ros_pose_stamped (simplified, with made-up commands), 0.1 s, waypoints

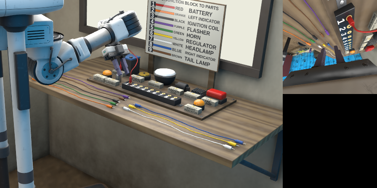R 684 257 112, 9 -61 -79, 99 15 0, 29. Base. Camera -218 -1372 727, 49 80 -36, 86 -51 5
pose: {position: {x: 0.6842, y: 0.2573, z: 0.1121}, orientation: {x: 0.617, y: 0.716, z: -0.213, w: 0.246}}
gripper: {position: 0.0285}
base: {forward: 0.0000, left: 0.0000, turn_left: 0.000}

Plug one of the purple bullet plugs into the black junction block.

pose: {position: {x: 0.6861, y: 0.2483, z: 0.0938}, orientation: {x: 0.583, y: 0.729, z: -0.226, w: 0.279}}
base: {forward: -0.0003, left: 0.0002, turn_left: 0.000}
